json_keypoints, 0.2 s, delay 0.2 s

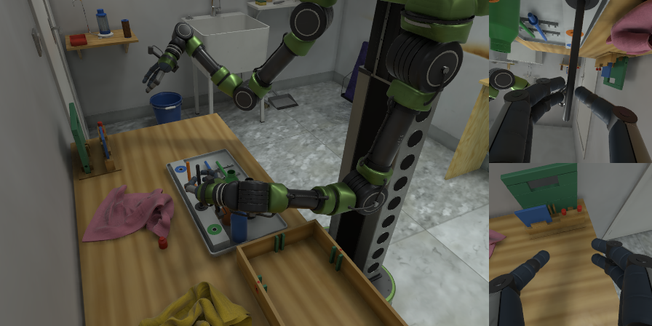R 576 -562 246, 69 -12 -71, -17 -99 0, 56, tips 0 -37 145, 12 36 147, -12 36 147. L 561 -36 152, 0 -96 -30, 100 1 -4, 13, tips 0 15 145, 12 -16 147, -12 -16 147. Base. Camera 790 755 786, -35 -74 -58, -90 43 0
{"right": {"points": [492.4, -547.1, 331.1, 582.1, -523.9, 245.8, 569.0, -599.2, 245.8], "thumb": [0.0, -37.4, 145.3], "index": [11.5, 36.1, 146.9], "middle": [-11.5, 36.1, 146.9]}, "left": {"points": [561.9, 78.6, 187.5, 578.0, -35.9, 151.3, 544.7, -36.1, 152.6], "thumb": [0.0, 14.6, 144.6], "index": [11.5, -15.7, 146.7], "middle": [-11.5, -16.0, 147.2]}, "base": [0.0, 0.0, 0.000]}

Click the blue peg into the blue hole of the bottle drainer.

{"right": {"points": [492.1, -547.0, 331.3, 581.9, -523.8, 246.0, 568.7, -599.3, 246.0], "thumb": [0.0, -37.0, 145.7], "index": [11.5, 36.6, 147.2], "middle": [-11.5, 36.6, 147.2]}, "left": {"points": [547.4, 109.8, 237.1, 564.1, 3.6, 180.8, 528.4, 3.5, 181.8], "thumb": [0.0, 17.1, 145.4], "index": [11.5, -16.1, 146.7], "middle": [-11.5, -16.2, 147.1]}, "base": [0.1, 0.1, 0.000]}
